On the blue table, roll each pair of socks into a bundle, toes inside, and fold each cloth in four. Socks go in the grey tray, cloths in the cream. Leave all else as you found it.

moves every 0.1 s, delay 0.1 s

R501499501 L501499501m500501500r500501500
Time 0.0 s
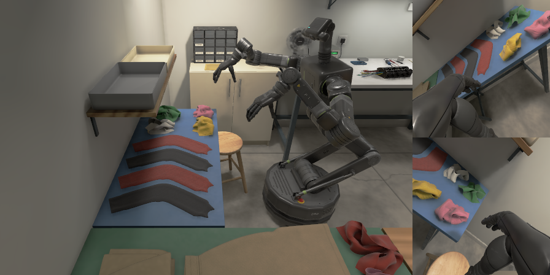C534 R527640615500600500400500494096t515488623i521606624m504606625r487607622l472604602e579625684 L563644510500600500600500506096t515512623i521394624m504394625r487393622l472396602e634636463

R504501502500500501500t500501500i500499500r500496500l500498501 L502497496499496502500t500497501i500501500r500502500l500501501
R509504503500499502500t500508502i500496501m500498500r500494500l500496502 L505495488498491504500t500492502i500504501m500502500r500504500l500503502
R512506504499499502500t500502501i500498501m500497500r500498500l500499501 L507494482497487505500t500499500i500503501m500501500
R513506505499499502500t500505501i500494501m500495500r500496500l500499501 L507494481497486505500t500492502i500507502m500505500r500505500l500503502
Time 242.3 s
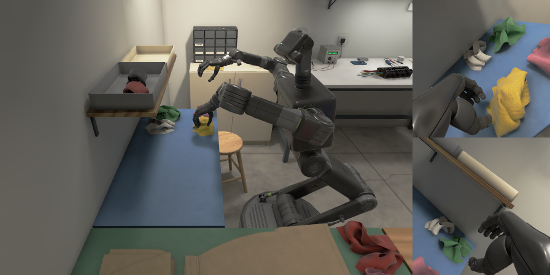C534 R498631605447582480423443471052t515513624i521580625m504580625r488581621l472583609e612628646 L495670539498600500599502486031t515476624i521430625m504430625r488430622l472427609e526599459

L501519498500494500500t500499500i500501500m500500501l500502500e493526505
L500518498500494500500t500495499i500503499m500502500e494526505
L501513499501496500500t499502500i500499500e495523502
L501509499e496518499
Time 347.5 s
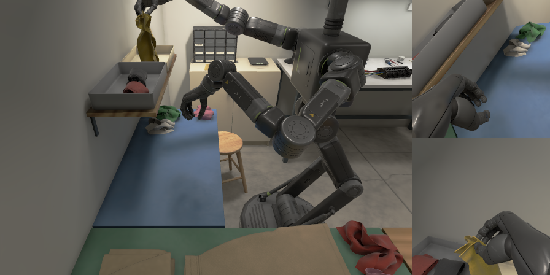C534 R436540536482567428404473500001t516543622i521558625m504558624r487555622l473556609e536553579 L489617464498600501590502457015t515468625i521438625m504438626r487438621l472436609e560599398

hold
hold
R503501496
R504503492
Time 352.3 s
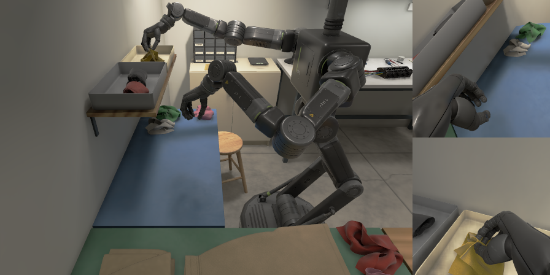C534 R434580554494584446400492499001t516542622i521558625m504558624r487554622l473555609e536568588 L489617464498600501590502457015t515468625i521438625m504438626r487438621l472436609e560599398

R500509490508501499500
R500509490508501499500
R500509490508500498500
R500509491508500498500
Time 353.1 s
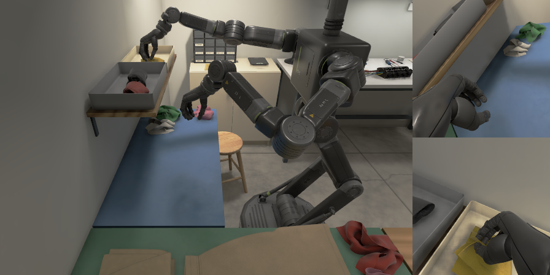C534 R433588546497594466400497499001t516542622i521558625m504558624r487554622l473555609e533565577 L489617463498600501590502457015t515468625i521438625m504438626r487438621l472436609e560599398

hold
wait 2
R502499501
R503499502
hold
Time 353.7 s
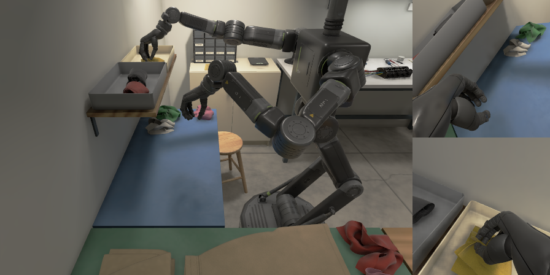C534 R433588547497594466400496499001t516542622i521558625m504558624r487554622l473555609e533565577 L489617464498600501590502457015t515468625i521438625m504438626r487438621l472436609e560599398

hold
hold
hold
R502502499504501500500
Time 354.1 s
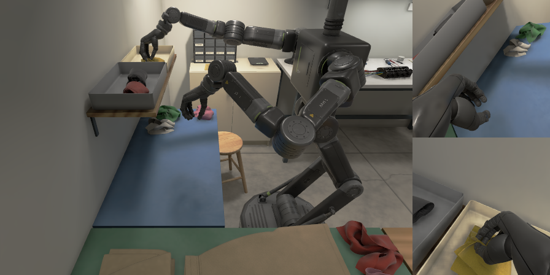C534 R433588547497594466400496499001t516542622i521558625m504558624r487554622l473555609e534566578 L489617464498600501590502457015t515468625i521438625m504438626r487438621l472436609e560599398

R502504499508501499500
R503505499509500499500
R503505499509500500500
R503506499509500500500
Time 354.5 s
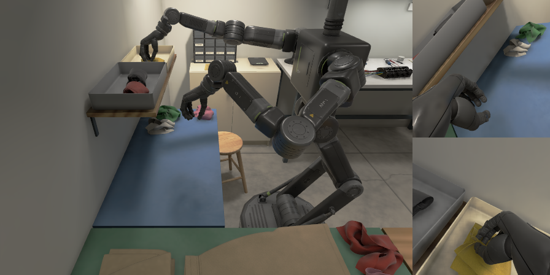C534 R433591547498597476400498499001t516542622i521558625m504558624r487554622l473555609e533565575 L489617464498600501590502457015t515468625i521438625m504438626r487438621l472436609e560599398

R503505499508500500500
R502504499507500500500
R502503499507500500500
R502502499506500500500
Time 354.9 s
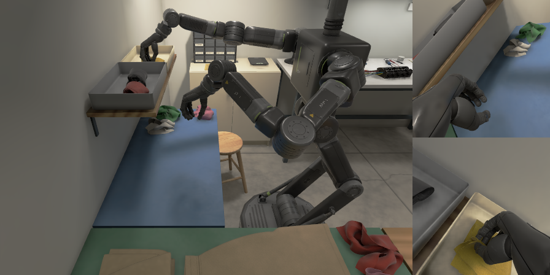C534 R434593547498599487400498499001t516542622i521558625m504558624r487554622l473555609e533565573 L489617464498600501590502457015t515468625i521438625m504438626r487438621l472436609e560599398

R502502499505500500500
R502502500503500500500t500507498
Ri499494498m500498500
Rt500503499i499495499m500499500r500501499l500502500
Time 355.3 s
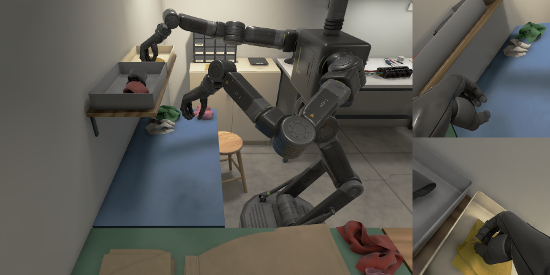C534 R434594546498600494400498499001t516542623i521558625m504558624r487554622l473555609e533565571 L489617464498600501590502457015t515468625i521438625m504438626r487438621l472436609e560599398

Rt499496501i499500500m500502501r500505499l500506500
Rt499490502i500503500m500504501r500507500
Rt499490502r500506500l500506500
Rt499490501i501504500m500504500l500504500
Rt500492501
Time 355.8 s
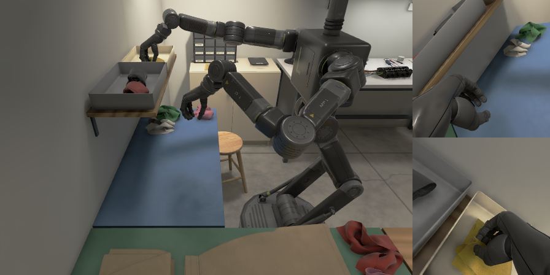C534 R434594546498600494400498499008t515537624i521560625m504560625r487561622l473561609e533565571 L489617464498600501590502457015t515468625i521438625m504438626r487438621l472436609e560599398

Rt500493501i500503501r500501500
Rt500492501i500505501m500504501r500503500l500503500
Rt500492501
Rt500491500i500506500r500504500l500504500
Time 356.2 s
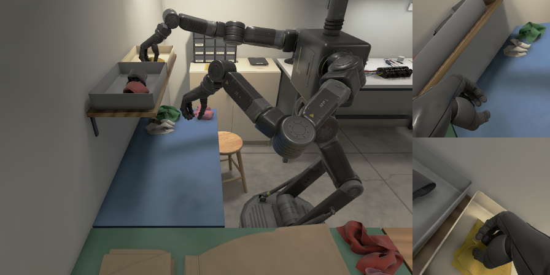C534 R434594546498600494400498499017t515531624i521563625m504563625r487563621l473564609e533565571 L489617464498600501590502457015t515468625i521438625m504438626r487438621l472436609e560599398

Rt500491500i500506500m500503500r500503500l500503500
Rt500492500i500506500m500504500r500503500l500503500
Rt500492500i500506500m500506500r500504500l500504500
Rt500491500i500507500m500508500r500505500l500505500
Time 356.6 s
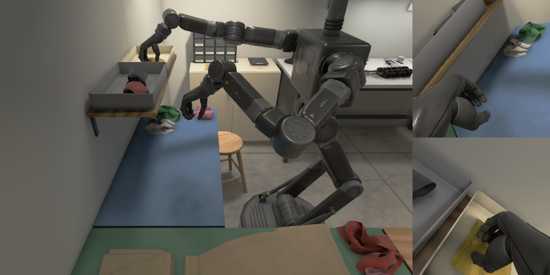C534 R434594546498600494400498499028t515524624i521569625m504566625r487567621l473569609e533565571 L489617464498600501590502457015t515468625i521438625m504438626r487438621l472436609e560599398

R502501501m500507500
Rt500491501i500507500m500508500r500505500l500505500
hold
Rt500491501i500506500m500507500r500505500l500505500
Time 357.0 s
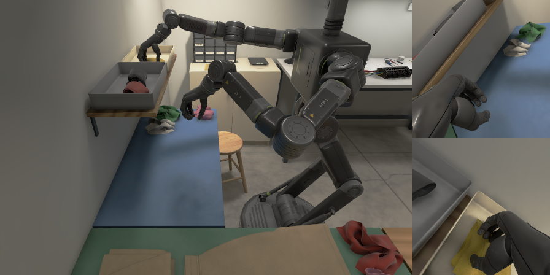C534 R434594546498600494400498499041t515518624i521575625m504574625r487572621l473574610e533565571 L489617464498600501590502457015t515468625i521438625m504438626r487438621l472436609e560599398

Rm500503500
Rm500501500
Rt500498500m500502500r500499500l500499500
Rt501506499i500498500m500499500r500497500l500497500
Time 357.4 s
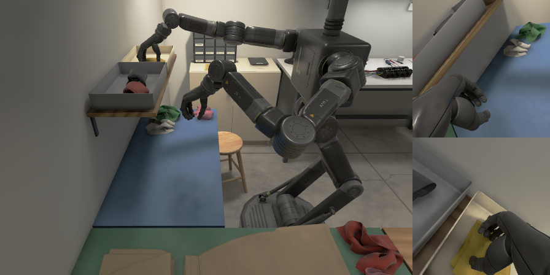C534 R434594546498600494400498499048t515515624i521579625m504579625r487577621l472579610e533565571 L489617464498600501590502457015t515468625i521438625m504438626r487438621l472436609e560599398

R502496502t501512499i500494500m500498500
R502490502t501515498i500492500m500497500
R501485502t500510499i500495500r500499500l500499500
R502483502500500501500t499491501i500503500m500500501r500504500l500504500
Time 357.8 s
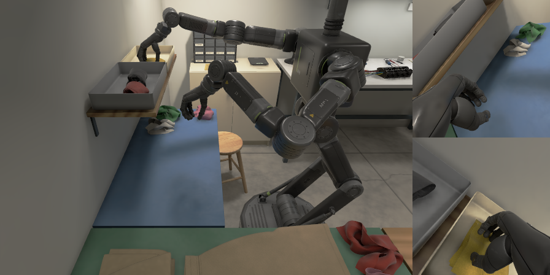C534 R434593547498600494400498499039t516523624i521576625m504577625r487574621l472576610e533563570 L489617464498600501590502457015t515468625i521438625m504438626r487438621l472436609e560599398

R504480503500500503500
R505478505499500505500e503495520
R506476506498500506500
R507476507497500506500
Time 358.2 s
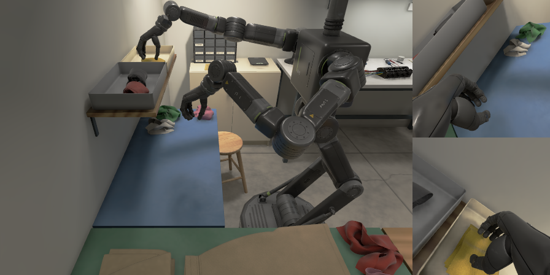C534 R434584547494600493400494499044t515518624i521577625m504577626r487577621l472579610e534560573 L489617463498600501590502457015t515468625i521438625m504438626r487438621l472436609e560599398

R506476506497500506500
R505478505498500505500
R504485502
R502494501500500501500
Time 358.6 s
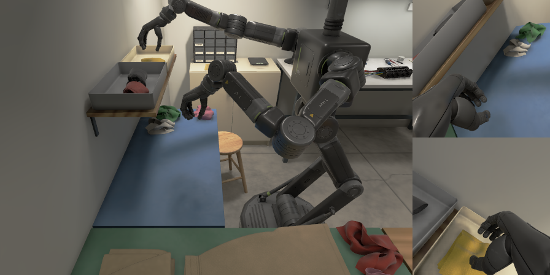C534 R436575550486598490401486499045t515516624i521577625m504577626r487578621l472580610e535559582 L489617464498600501590502457015t515468625i521438625m504438626r487438621l472436609e560599398

hold
hold
hold
hold
R517493502501499503500t500503499m500499499r500498500l500498500
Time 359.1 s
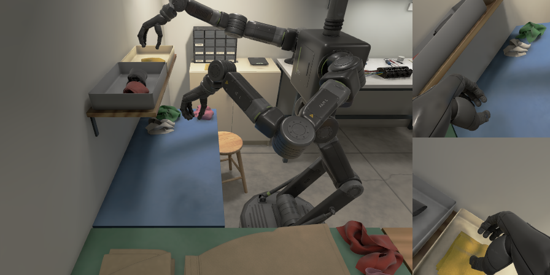C534 R436573550485598490401485499045t515516624i521577625m504577626r487578621l472580610e535558582 L489617464498600501590502457015t515468625i521438625m504438626r487438621l472436609e560599398

R531487504502498506500t501508499i500497500m500498499r500496500l500496500
R538485507503497507500t500504500i500496500m500496500l500497500
R539486507503497506500t500503500i500499500m500499500r500496500l500497500
R541493506502497503500t500499500i500499500m500499500r500498500l500499500e516503534
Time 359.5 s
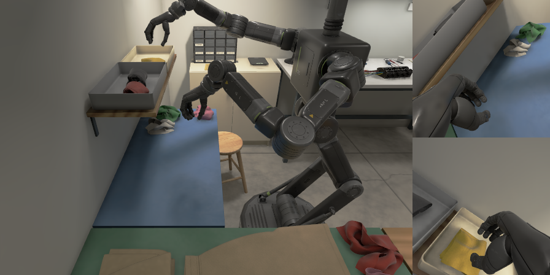C534 R445569551478597492403478496038t515522624i521575625m504575625r487575621l472576610e539561596 L489617464498600501590502457015t515468625i521438625m504438626r487438621l472436609e560599398

R542501504502496501500t500501500r500498500l500497500e517504532
R543505504502496500500t500505500i500496500m500498500
R543505505502496499500t500502500m500496500r500498500l500497500
R544505505502496499500t500502500i500499500m500499500
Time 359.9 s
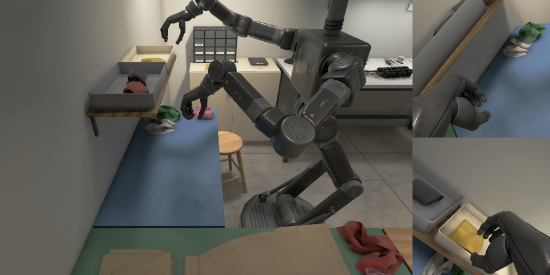C534 R460568553474597495404474491037t515522624i521574625m504574625r487572621l472574610e547563610 L489617464498600501590502457015t515468625i521438625m504438626r487438621l472436609e560599398

R542507505502496499500t500506499i500497500m500498500 L501500501i500499500m500499500r500499500l500499500
R529517504501495498500t500499500i500501500m500501500r500499500 L501504503500503500500
R515528503501495497500t500503500i500498500m500498500r500499500l500499500 L501509504500507500500t500501500l500498500
R507534502501495496500t500497501e508513510 L500512505500508500500m500499500r500499500l500499500
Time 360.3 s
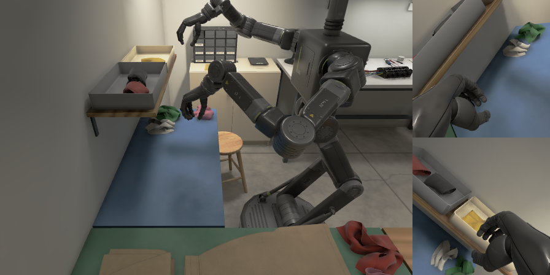C534 R479573555475597496405475484028t515527623i521570625m504571625r487570621l472572610e554567620 L489618464498600501590502456016t515469625i521438625m504438626r487437622l472435609e560599398

R506534501501495496500t500501500i500499500m500499500r500499500e509512510 L500513505500508500500t500502500i500499500m500498500r500499500l500499500
R508533502501495496500t500506499i500496500m500499500 L501512506500508500500r500499500
R509533502501495497500t500499500i500501500m500501500r500499500l500499500 L501511506500508500500t500502500i500498500r500498500l500498500
R508532502501495497500t500503500i500498500m500499500 L501511506500509500500r500499500l500499500
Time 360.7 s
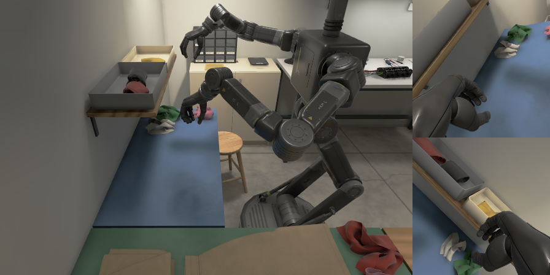C534 R482589556481598496405481476027t515527624i521569625m504570625r487569621l472571610e558573624 L489624467498600501583502445019t515470625i521437625m504436626r487436622l472434609e560602399

R507534502500495497500t500497501m500498500 L501513506500509500500m500499500r500499500l500499500
R503538500500496497500t500501500m500499500 L501516507500509500500
R500541498501497497500t500504499i500497500m500499500r500499500 L501518508500509500500t500501500i500499500r500499500l500499500
R499542497501497497500t500498500i500500501m500499500e501513499 L500519509500509501500
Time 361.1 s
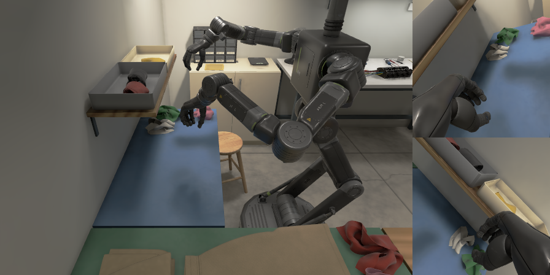C534 R484604556486599495406485470025t515528624i521567625m504569625r487569621l472571610e561580627 L489630470499600501575502434021t515471625i521435625m504435626r487435622l472433609e560605400

R498543497501497498500i500501500 L500520509500509500500m500499500r500499500
R498542498501498498500i500501500 L501520509500509500500
R499543498501498498500t500499500m500499500l500499500 L501520509500509500500t500501500i500499500r500499500l500499500
R499541497501497498500 L501519509500509500500
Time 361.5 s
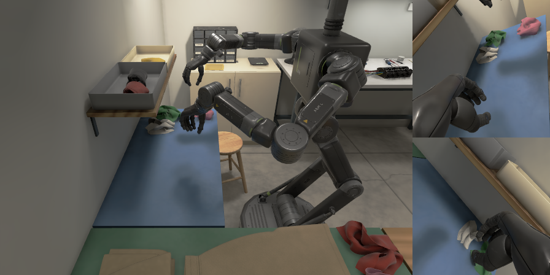C534 R483623555490599496407490466026t515527624i521567625m504568625r487568621l472571610e561586626 L489639474499600501566502425023t515472625i521434625m504434626r487434622l472432609e560608403

R499542497501497498500 L501519509501509501500m500499500
R498542497501498498500 L501519508501509501500
R499539497501498498500e497513493 L500518508500509500500
R500524498e498506496 L500511505
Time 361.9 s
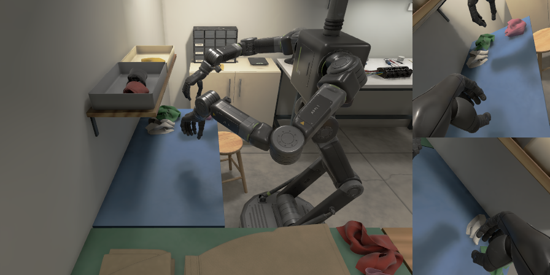C534 R482642554494600497408493462025t515527624i521567625m504567625r487568621l472570610e561594624 L489648478499600502555502416024t515473625i521434625m504433626r487433622l472431609e559612406

hold
R501499500
R502498500500500500500
hold
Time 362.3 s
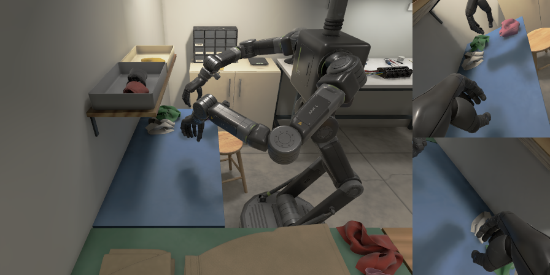C534 R482648554495600498408495461025t515527624i521567625m504567625r487568621l472570610e560595623 L488651479499600502551502414024t515473625i521434625m504433626r487433622l472431609e559613408

L501499500
hold
R499499499
R499498499
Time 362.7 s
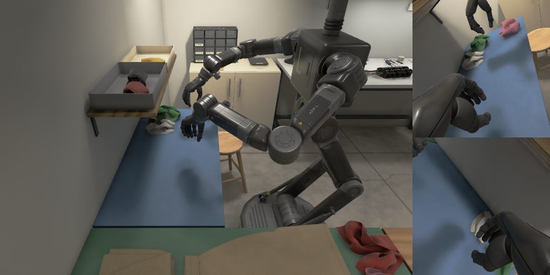C534 R482648554495600498408495461025t515527624i521567625m504567625r487568621l472570610e560595623 L488651479499600502551502414024t515473625i521434625m504433626r487433622l472431609e559613408

hold
hold
hold
R492510498500497500500t500501500i500499500r500499500l501499500
R483520496500494500500t500505499i500497499m500499500
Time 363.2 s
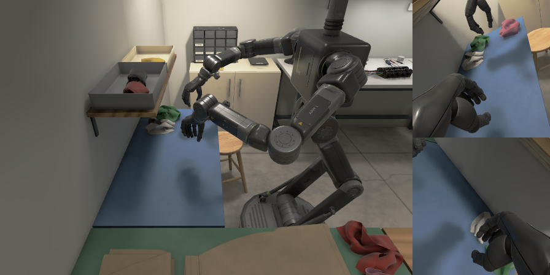C534 R481648554495600498408495461025t515527624i521567625m504567625r487568621l472570610e560595622 L488651479499600502551502414024t515473625i521434625m504433626r487433622l472431609e559613408

R480525494500493500500t500501500i500499500m499500500
R480524494500494500500t500504500i500497500m500499500r500499500
R481524494500494500500t500498500i500501500m500501500
R481522495500493501500t500504500i500498500m500499500
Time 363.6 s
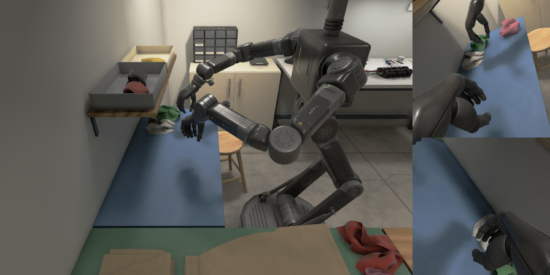C534 R473658552496600498412495452022t515529624i521565625m504567625r487567621l473569610e555599616 L488651479499600502551502414024t515473625i521434625m504433626r487433622l472431609e559613408

R477518494500494501500t500498500i500501500
R473514493500495500500
R471512493501495499500
R472512493502495499500
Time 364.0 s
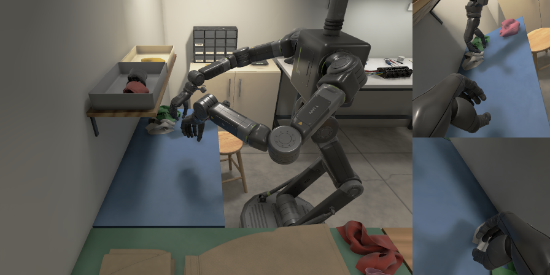C534 R463667549497600497417496445021t515529624i521565625m504566625r487566621l473569610e549603605 L488651479499600502551502414024t515473625i521434625m504433626r487433622l472431609e559613408

R474510493501495500500
R476509495501495500500
R483511497
R493515499501499500500
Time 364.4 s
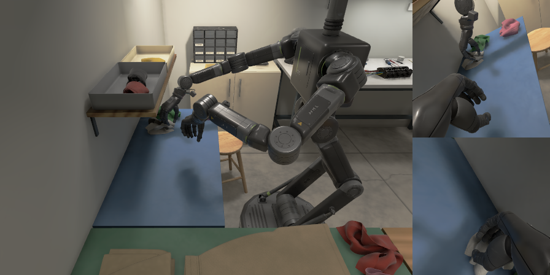C534 R452672546498600498421498439022t515528624i521565625m504566625r487566621l473569610e541605585 L488651479499600502551502414024t515473625i521434625m504433626r487433622l472431609e559613408

R500517502
R502517502
R502514501
R503509500r500498500l500498500
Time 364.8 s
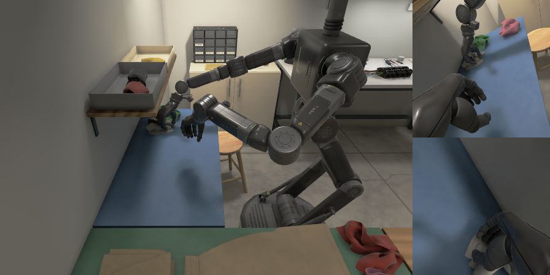C534 R449679546499600499422498438022t515528624i521565625m504566625r487566621l473569610e539606573 L488651479499600502551502414024t515473625i521434625m504433626r487433622l472431609e559613408

R503504500t500504500i500498500m500499500r500495500l500494500e498498487
R503502501t501506499i500497499e498496484
Ri500497499m500499500r500496500e498496485
R503501501m500499500r500497500l500498500
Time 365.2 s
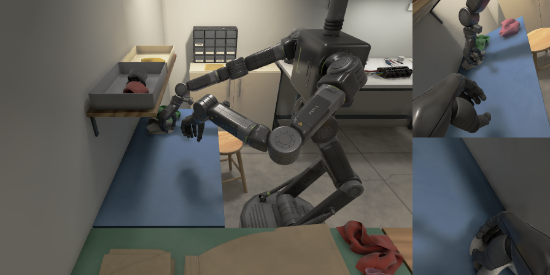C534 R449683545499600499422498438018t515531624i521564625m504565625r487563621l473564610e538605564 L488651479499600502551502414024t515473625i521434625m504433626r487433622l472431609e559613408

Rt500499500
R503500501500500500500t499498501i500501501m500500501
Rt500502500i500499500
Rt500508498i500496499m500498500r500499500l500499500
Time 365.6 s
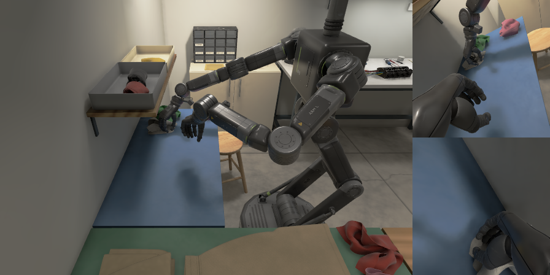C534 R449683545498600499422498438015t516532623i521563624m504563624r487560621l473562610e538605563 L488651479499600502551502414024t515473625i521434625m504433626r487433622l472431609e559613408

Ri500495499r500498500l500498500
Rt500509497i500495499m500497499
Ri500496499r500498500
Rm500498500r500498500l500499500
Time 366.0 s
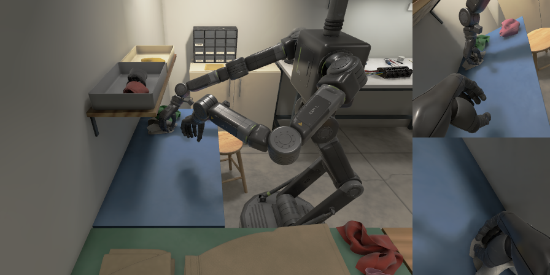C534 R449683545498600499422498438005t517540621i521558624m504562624r487559622l473561610e538605563 L488651479499600502551502414024t515473625i521434625m504433626r487433622l472431609e559613408

Rt500502500i500498500m500498500
Rl500499500
Rt500502500i500498500r500499500l500499500
Rt500503499i500497499m500498500r500498500l500498500
Rl500498500
Rr500498500
Rl500499500
hold
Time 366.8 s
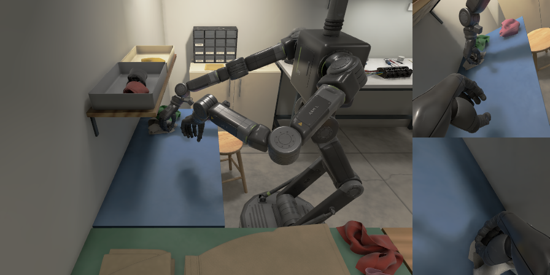C534 R449683545498600499422498438000t516544620i521555623m504557623r487555621l472557610e538605563 L488651479499600502551502414024t515473625i521434625m504433626r487433622l472431609e559613408

hold
Rm500499500
R501497502l500499500e502501509
R501494502t500503499r500499500e504506526
R504492501i499497499e505507536
R506491501e505504531
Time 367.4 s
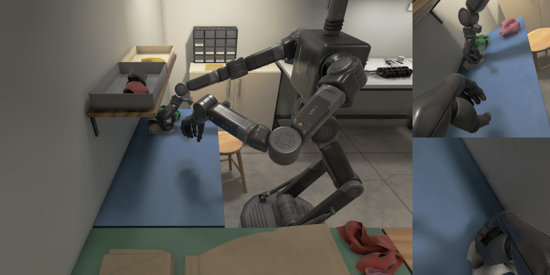C534 R449682546499600499422498438000t516544620i521555623m504556623r487554621l472556610e538606568 L488651479499600502551502414024t515473625i521434625m504433626r487433622l472431609e559613408

R507488501e506501528
R510486499499502502500
R512485498498503502500
R513486498497503502500
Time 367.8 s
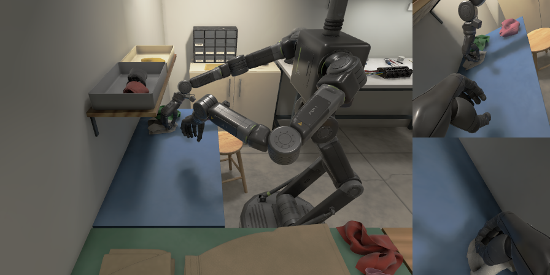C534 R452677546497600499421497439000t516545620i520555623m504556623r487554621l472556610e541607583 L488651479499600502551502414024t515473625i521434625m504433626r487433622l472431609e559613408

R512485498497503502500t499492504i501503502m500501502r500498500l500497500
R512485498498503502500t499495504i501501502m500498502r500496500l500494500
R510488498498502502500i500499501r500497500l500497500
R506494499499501501500t500503501i500496500m500495500
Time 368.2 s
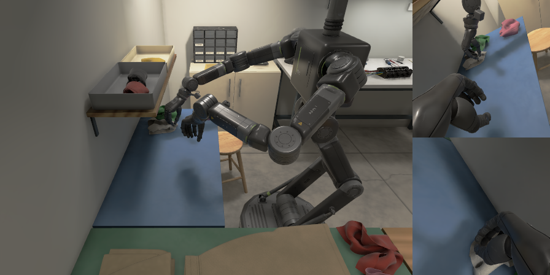C534 R456671545494600496418492443002t515539624i521557625m504556625r487551621l472552610e545605596 L488651479499600502551502414024t515473625i521434625m504433626r487433622l472431609e559613408

Rt500504500i500495500m500495500
Ri500496500
Rt501504498i500498499m500499499
Rt501510497i499495498m500498499
R501499501501497502500i500496498r500501500l500501500
